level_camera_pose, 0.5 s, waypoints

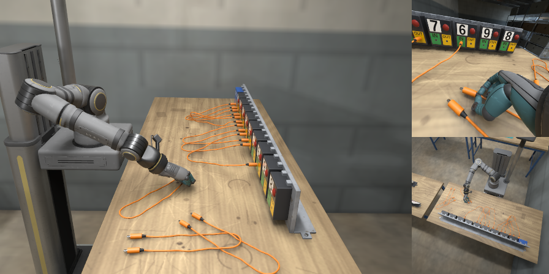R -50 555 909, 23 82 53, 89 4 -45, 0, tips 15 31 90, 16 47 91, 5 36 58. Base. Camera 1422, 1 40 92, 100 -3 0
R487639477523582553589504455000t500500500i500500500m500500500 B500500500

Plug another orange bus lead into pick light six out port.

R501628479541580544559513420000t500502500i500498499m500500499
